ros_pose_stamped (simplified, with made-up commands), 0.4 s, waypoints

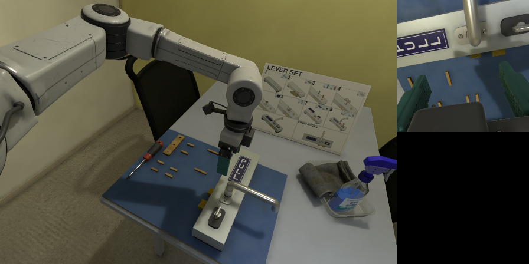R 582 -404 959, 0 0 -100, -86 51 0, 90. Base. Camera 165 -265 1415, 76 -8 -65, -5 -100 6
pose: {position: {x: 0.5824, y: -0.4036, z: 0.9587}, orientation: {x: -0.496, y: 0.868, z: -0.002, w: 0.000}}
gripper: {position: 0.0904}
base: {forward: 0.0000, left: 0.0000, turn_left: 0.000}

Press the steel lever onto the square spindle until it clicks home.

pose: {position: {x: 0.5822, y: -0.4036, z: 0.9584}, orientation: {x: -0.496, y: 0.868, z: -0.002, w: 0.001}}
gripper: {position: 0.0939}
